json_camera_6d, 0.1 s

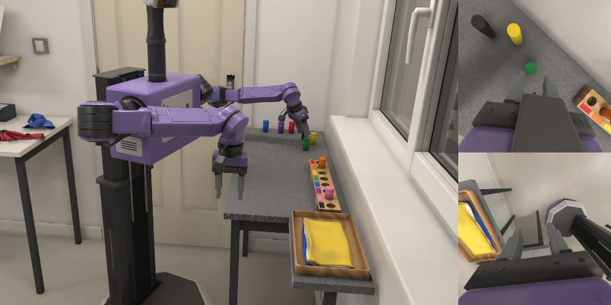R 1 115 1221, -2 93 36, -99 -6 9, 50. L 342 -96 2000, 37 79 49, 42 33 -85, 39. Base. Camera 1515, 2 -93 -36
{"right": {"position": [0.001, 0.115, 1.221], "rotation": [-0.108, 0.356, -0.928, -0.994, -0.059, 0.093], "gripper": 0.050}, "left": {"position": [0.342, -0.096, 2.000], "rotation": [0.829, -0.521, 0.203, 0.417, 0.333, -0.846], "gripper": 0.039}, "base": [0.000, 0.000, 0.000]}

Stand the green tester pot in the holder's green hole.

{"right": {"position": [0.001, 0.116, 1.221], "rotation": [-0.108, 0.356, -0.928, -0.994, -0.059, 0.093], "gripper": 0.050}, "left": {"position": [0.346, -0.097, 2.011], "rotation": [0.820, -0.526, 0.223, 0.439, 0.332, -0.835], "gripper": 0.039}, "base": [0.000, 0.000, 0.000]}
